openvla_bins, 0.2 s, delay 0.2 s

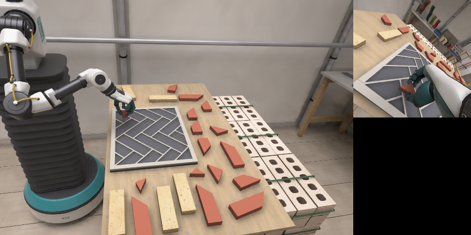R -254 -27 1132, -7 82 57, 95 -11 28, 18, tips 15 29 124, 24 62 125, 5 62 125, -10 43 56, -22 42 51. Base. Camera 1616, 8 -82 -57

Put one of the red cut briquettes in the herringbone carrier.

128 128 128 128 128 128 10 128 128 128 128 128 128 128 128 128 128 128 128 128 128 128 128 136 123
